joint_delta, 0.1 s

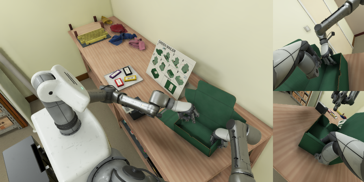R joints 44 41 -45 81 92 -70 -62, 647 -197 28, 0 1 -100, -6 100 1, 4, tips 17 42 131, 27 61 134, 6 62 134, -10 62 131. L joints 39 34 -60 114 19 -36 34, 596 -64 163, 29 -41 -87, -49 71 -50, 0, tips 22 -47 87, 19 -51 134, 6 -47 80, -10 -43 71. Torso joints 797. Base. Camera 47 -455 1016, 37 64 -68, 79 -60 -13

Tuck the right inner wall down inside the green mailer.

R510502508452522472439496t491523490i495484492m500493497r500497499 L500499500499500500500500t500500500i500499500m500500500r500500500 B500500500
